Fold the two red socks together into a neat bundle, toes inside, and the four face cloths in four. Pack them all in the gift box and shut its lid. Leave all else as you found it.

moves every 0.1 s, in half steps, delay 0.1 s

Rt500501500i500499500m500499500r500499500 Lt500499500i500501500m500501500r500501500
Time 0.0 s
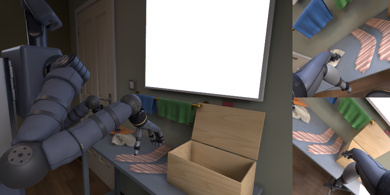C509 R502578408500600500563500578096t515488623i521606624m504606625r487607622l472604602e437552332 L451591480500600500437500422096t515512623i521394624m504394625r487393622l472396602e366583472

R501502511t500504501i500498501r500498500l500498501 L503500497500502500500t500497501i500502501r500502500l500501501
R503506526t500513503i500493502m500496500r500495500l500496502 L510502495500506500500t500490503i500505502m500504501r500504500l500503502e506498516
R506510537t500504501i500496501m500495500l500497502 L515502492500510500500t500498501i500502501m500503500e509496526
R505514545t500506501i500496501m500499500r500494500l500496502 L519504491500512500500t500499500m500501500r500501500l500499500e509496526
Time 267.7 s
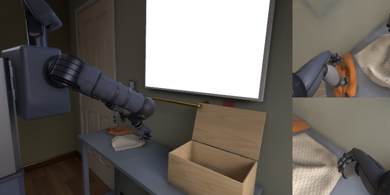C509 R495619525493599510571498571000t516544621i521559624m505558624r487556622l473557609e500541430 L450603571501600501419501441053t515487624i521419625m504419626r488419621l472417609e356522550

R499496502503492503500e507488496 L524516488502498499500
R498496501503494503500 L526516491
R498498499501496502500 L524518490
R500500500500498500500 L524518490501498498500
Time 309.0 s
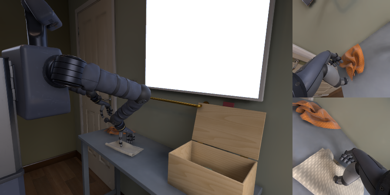C509 R465623520500600499552501585057t516510624i521582625m504582625r487583622l472585609e495529448 L422590573505600505427506432051t515486624i521420625m504420625r487420621l472418609e326514549

R498492499t499502500r500499500l500499500
R496494501500498500500r500495500l500495500
R492496500500494500500t500507500i500496500m500498500r500497500l500497500
R489496501499492502500t500503500i500497500m500497500
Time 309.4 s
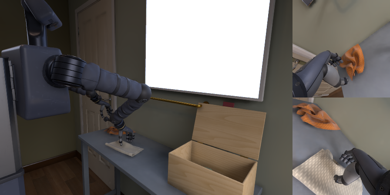C509 R465621520500600500552500586054t515512624i521581625m504581625r487580622l472582609e496527448 L422590573505600505427507432051t515486624i521420625m504420625r487420621l472418609e326514549

R489496501498490501500t500505500i500495500m500495500r500496500l500496500
R489496501498490501500t500504500i500495500m500495500r500494500l500495500
R491498502499492502500i500495500m500495500l500495500
R493500502t500504500i500495500m500495500r500496500l500496500
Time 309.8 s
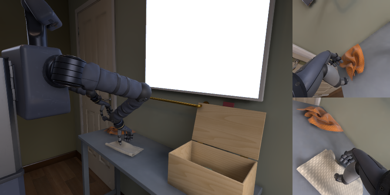C509 R462621520499600498545502589043t515518624i521576626m504576625r487574622l472576609e496526448 L422590573505600505427507432051t515486624i521420625m504420625r487420621l472418609e326514549

R496502499500498500500t500504500i500495500m500495500
R497506497
R497510497t500503500m500499500
R498512499t500509498i500495499m500497499
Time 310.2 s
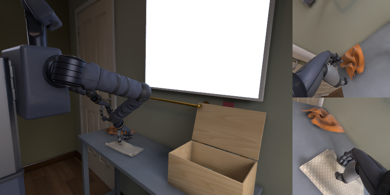C509 R461621520499600498543502590033t515522624i521570626m504570625r487570622l472572609e496527448 L422590573505600505427507432051t515486624i521420625m504420625r487420621l472418609e326514549

R500512500t500501500i500498500m500499500r500497500l501497500
R500510500i500501500r500500499l501500500
hold
Rr500502500
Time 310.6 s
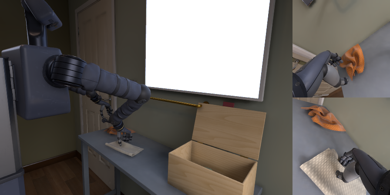C509 R461624520499600498543502590028t515526624i521568625m504569625r487568622l473571609e495529448 L422590573505600505427507432051t515486624i521420625m504420625r487420621l472418609e326514549

hold
Rt499498500
hold
R500502500
R500504500498500499500t500499501
hold
R501504498m500501500
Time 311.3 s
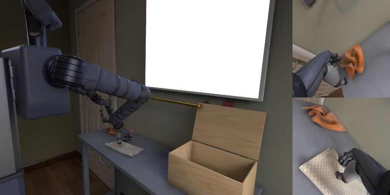C509 R461624520499600498543503590030t515524624i521569625m504569625r487571622l473572609e495529448 L422590573505600505427507432051t515486624i521420625m504420625r487420621l472418609e326514549

hold
R501506498
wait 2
R501506498499498502500t500498500
R502506499497498503500
R502506499495500503500
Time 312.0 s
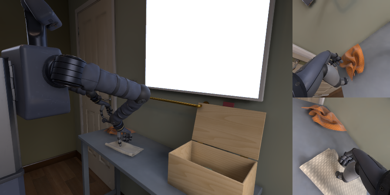C509 R461624520498600497543504590030t515524625i521569625m504569625r487571622l473572609e495529448 L422590573505600505427507432051t515486624i521420625m504420625r487420621l472418609e326514549

R502506499495500503500
Rm500501501
hold
Ri501501501
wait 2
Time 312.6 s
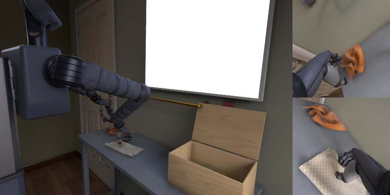C509 R461624520497600495542506590030t515523625i521569626m504569625r487571622l473572609e495528449 L422590573505600505427507432051t515486624i521420625m504420625r487420621l472418609e326514549

Ri500502500m500502501
Rt500501500
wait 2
Rm499503501
R499508498498502499500
R499508496499504498500t500498500i500504501m499505501r500501500l500502500
R497508495498504499500m500505501
R497508495498504499500t500496500i500506500m500506501r500503500l500503500
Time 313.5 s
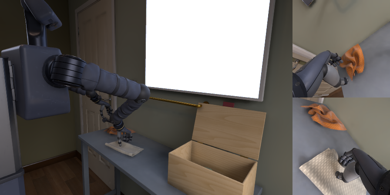C509 R461624520498600495544505590031t515524625i521570625m503571625r487571622l473573609e494528449 L422590573505600505427507432051t515486624i521420625m504420625r487420621l472418609e326514549

R498508493500504500500t500496500i500506500m500506501
R498508493499504502500t500496500i500507500m500507501r500503500l500503500
R499506496498504501500i500506500
hold
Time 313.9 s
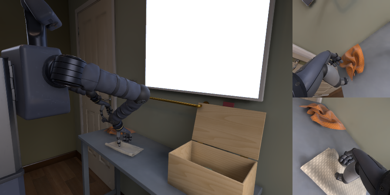C509 R460624519498600495547505588040t515520624i521575625m504575625r487574622l473576609e494529449 L422589573505600505427507432051t515486624i521420625m504420625r487420621l472418609e326514549

hold
Rt500501500m501503501
Ri500501501
hold
Ri499500501
R501508498m500502500
R501508498500500500500i500499500
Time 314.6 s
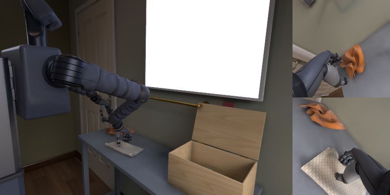C509 R460624519498600495547505588041t515520624i521576626m504576625r487575622l473577609e494529449 L422589573505600505427507432051t515486624i521420625m504420625r487420621l472418609e326514549

R501508496502500499500m500501501
R501508496504500499500m500500501
R501508496502500499500i500499500
Ri500499499m500499500
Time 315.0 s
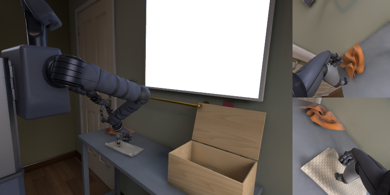C509 R460624519499600498547502588041t515519625i521576626m504576626r487575622l473577609e494530448 L422590573505600505427507432051t515486624i521420625m504420625r487420621l472418609e326514549

Rt500499500
hold
Rm499499500
hold
Rm499499500
Ri500500501m500499500
R499508496t500498500i500501501m500501500r500502500l500502500
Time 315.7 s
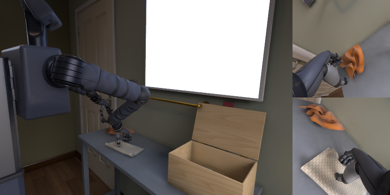C509 R460624519499600498547502588040t515519624i521575625m504575625r487575622l473577609e494530448 L422590573505600505427507432051t515486624i521420625m504420625r487420621l472418609e326514549

R500508494499502502500t500497500
R498508493499504502500t500495500i500504500m500503500r500503500l500503500
R498508493t500495500m500503500
R498508493498502499500t500493500i500505500m500505501r500503500l500503500
R498508493498504499500t500493500i501505500m501505501
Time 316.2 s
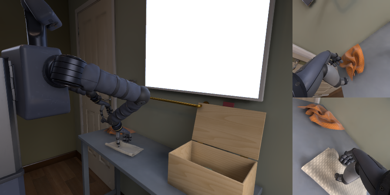C509 R460624518499600498549502587044t515518624i521577625m504577625r487578622l473580609e494530448 L422590573505600505427507432051t515486624i521420625m504420625r487420621l472418609e326514549

R498508493t500493500m501505501l500502500
Ri500504499
hold
Ri500502500
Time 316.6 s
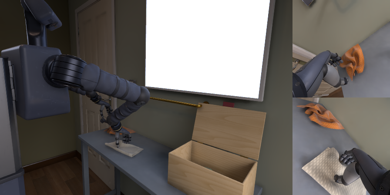C509 R460624518499600498550502586053t515512624i521580625m504580625r487580622l473582609e494531448 L422589573505600505427507432051t515486624i521420625m504420625r487420621l472418609e326514549

Ri500499501
Rt500504500m499500500r500496500l500496500
Rt501510500i500495500m500498500
Rt501516499i500492500m500497500
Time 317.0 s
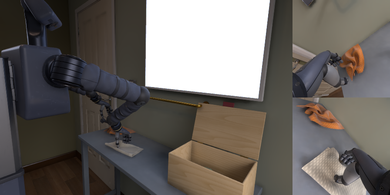C509 R460624518499600498550502586052t515513624i521582625m504580625r487578622l473580609e494531448 L422590573505600505427507432051t515486624i521420625m504420625r487420621l472418609e326514549

R501504498i500492499m500496499l500498500 L502500499500504500500
R501500496500500500500t500508499m500496500r500497500l500496500 L506500495500508500500
R501494498i500497500m500496500r500495500l500494500 L506502493500510500500
R502490499502498501500t500499500r500494500l500495500 L507502492500512500500t500499500i500501500m500501500r500501500l500501500
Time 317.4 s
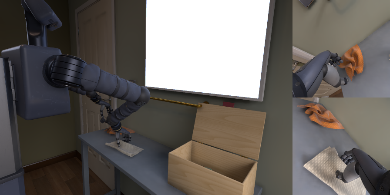C509 R460624517499600498550502586033t516527623i521574625m504576625r487574622l473576609e494531447 L423590572505600505424507435051t515486624i521420625m504420625r487420621l472418609e326514549

R502488499m500497500l500496500 L509500492500512500500
R503488497500498500500t500497501m500499500r500499500l500499500 L509502490500514500500t500497500i500502500l500501500
R503486497501496498500t500494501i500503500m500502501r500504500l500504500 L512504487500516500500t500492500i500504500m500502500r500501500
R505486497502496499500t499491501i500505500m500505501r500508500l500509500 L512506487500516500500t500497500i500502500m500501500r500502500l500501500
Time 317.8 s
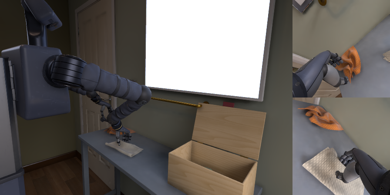C509 R460621517499600499549501587033t516525624i521573625m504573625r487570622l472572609e496529446 L424590570505600504418507444048t515484624i521422625m504421625r487420621l472419609e327514550

R507486498502494501500t500491500i500505500m500506500r500509500l500509500 L513506485498518499500t500501500m500501500
R509486497500490500500t500494500r500505500 L513506483498520499500t500502500m500502500r500502500l500502500
R514486494500484500500 L516506482500522500500
R519484491500478500500m500499500l500499500e522468483 L518508482499522502500t500498500i500502500m500501500r500502500l500502500
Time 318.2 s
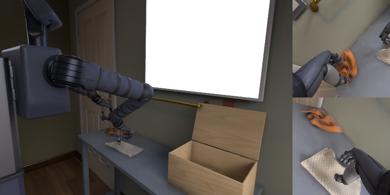C509 R462618516500600500543500590048t515515624i521578625m504579625r487579622l472581609e498527445 L428592567506600503410506456045t515483624i521423625m504423625r487423622l472420609e329513550

R524484490500474500500m500499500l500499500e522464483 L520508481499524502500t500492499i500504499m500501499
R528484491500470500500t500501500i500499500r500499500 L521510477500526500500t500498500i500502500m500501500r500502500l500502500
R530486490500466500500m500499500 L522510475500526500500t500492499i500504500m500504500
R531486488499464502500t500504500l500499500 L522512473499528502500t500501500i500499500m500500501r500503500l500503500e536480506
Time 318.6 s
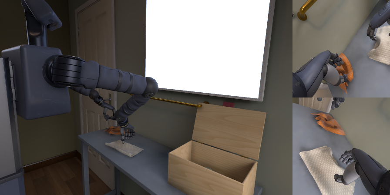C509 R468614515500600500523500597048t515515624i521578625m504578625r487578622l472580609e503520440 L432594562505600502404506474038t515478624i521426625m504424625r487424622l472422609e334512551

R533488489501462502500t500509499i500496500m500498500e522472469 L527516471499532502500t500494499i500503499m500501499r500502500
R532490491502462501500t500502500i500499500m499500500r500499500l500499500e514472481 L532518470500536500500t500502501i500502500m500503500r500503500l500502500
R529492492500462500500t500498500m500499500e504462501 L533522466500538500500t500496500m500502500l500502500
R525494493500464500500t500497500i500501500r500499500l500499500e499458510 L533524466500536500500t500501501m500502501r500503500l500503500
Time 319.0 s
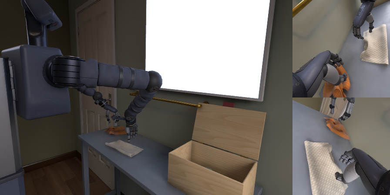C509 R474612512500600500493500600041t515520624i521576625m504577625r487578622l472579609e507513435 L439597556505600500400505500032t515476624i521429625m504427625r487427622l472425609e343509552

R522498496500468500500t500498500e492462519 L531524465499536502500t500497500i500501500m500501500
R520500495500472500500t500502500i500499500r500499500l500499500e488464526 L531524465499536502500t500492498i500504499m500503499r500502500l501502500
R520500495502472501500t500507500i500496500m500499500 L530522467500534500500t500498500i500501500m500501500
R518502495501472502500t500502500i500499500m500500501 L527522471500528500500t500494499i500503500m500503500
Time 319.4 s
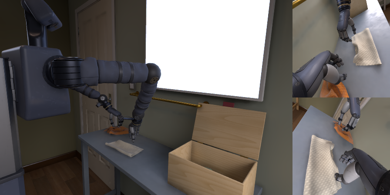C509 R479612511500600501469499595042t515519624i521576625m504576625r487577622l472578609e506504439 L446603548503600499404503527025t515470623i521431625m504430625r487430622l472428609e351518551

R515500498500476500500t500498500m500499500e495494511 L521516477502520499500t500506501i500499501m500501500
R514502496498480499500i500501500r500499500l500499500 L518514482502518499500m500501500
R514506494500478500500t500498500m500499500 L518516482500518500500
R514506496500476500500 L519520478499518502500
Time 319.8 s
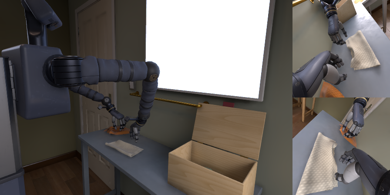C509 R483612510499600501452499588041t515519624i521575625m504575625r487576622l472578609e504502441 L450607543503600499409503542028t515474624i521431626m504431625r487430621l473428609e357524549

R515506498500476500500 L521518479500518500500
R515506500500476500500 L520516481500518500500
R513508500500476500500e505532489 L515516484502516501500e517512491
R511508499502478501500e509538482 L515516484502514501500e528512490
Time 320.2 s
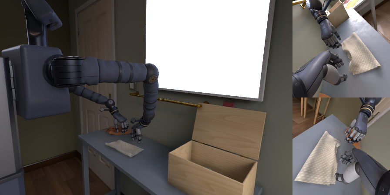C509 R486614510499600501436499577041t515519624i521575625m504575625r487576622l472578609e503504443 L455611539502600498416503554029t515475624i521431626m504431625r487430621l473428609e363530546

R513508498500480500500e503530488 L515514486500512500500
R513508500500480500500t500501500i500499500m500499500r500499500l500499500e499528498 L515514486500510500500
R509510498499482502500t500504500i500498500e496526499 L510514488500508500500
R506508500499484502500t500501500i500499500e496524501 L509512490500508500500
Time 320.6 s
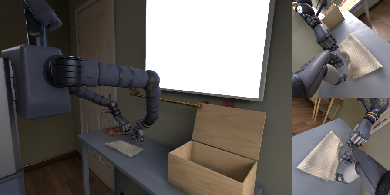C509 R489616509498600501425498566040t515519624i521574625m504574625r487575622l472577609e504512440 L458614535502600499421502562030t515475624i521431626m504431625r487430621l473428609e369532544

R506508502502486501500e496520501 L509510492500508500500
R504510499502488501500e496520501 L507510492500506500500
R504504501500494500500e497514503 L506506495
hold
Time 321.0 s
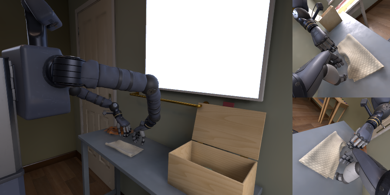C509 R490617509497600501419497558039t515520624i521574625m504574625r487575622l472577609e503516441 L460616534502600498425503566030t515475624i521431626m504431625r487430621l473428609e372535542

hold
L498498499
hold
Li500501500l500501500
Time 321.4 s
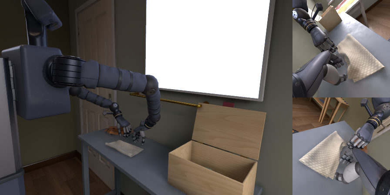C509 R490618510498600501419498558039t515520624i521574625m504574625r487575622l472577609e503517441 L460616534502600498424503565030t515475624i521431626m504431625r487430621l473428609e372535542

R501502498 L500500500500506500500t500499500
R499504498 L498500499500512500500m500501500r500501500
R498506499501498498500e501512496 L497500497498516499500
R498506499e502516492 L495502496498518499500
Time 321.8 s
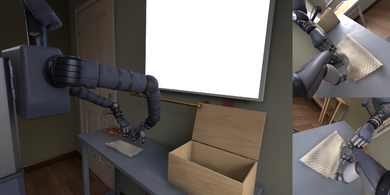C509 R490618509498600501419498558039t515520624i521574625m504574625r487575622l472577609e503517441 L459616534502600498429503570028t515475624i521432626m504431625r487431621l473429609e373535541

R499508498 L495504496498518499500
R499508498 L497504497498518499500t500499500i500501500m500501500r500501500l500501500
R498508499502500501500 L497506497498516499500
R498508499e501514490 L497508497498514499500
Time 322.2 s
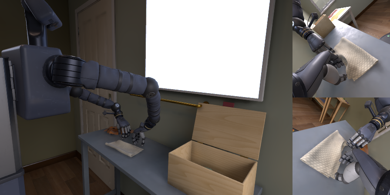C509 R489620509498600501418498557039t515520624i521574625m504574625r487575622l472577609e503520440 L458617533502600496439504579027t515474624i521432626m504432625r487432621l473429609e376537539

R499510498e501518490 L497508497500512500500
R501510498e499516496 L499508498500508500500
R500508500e498512499 L498510499500504500500
R500506500 L498512501500502500500
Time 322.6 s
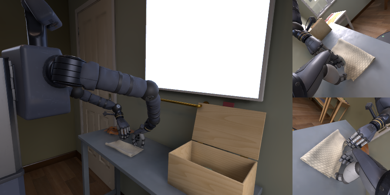C509 R489622509498600502418497557039t515520624i521574625m504574625r487575622l472577609e503523438 L458619532502600495445505584026t515474624i521433626m504433625r487432621l473430609e378539537

R498506499 L498516499
R498506499 L500520500
L501514498
hold
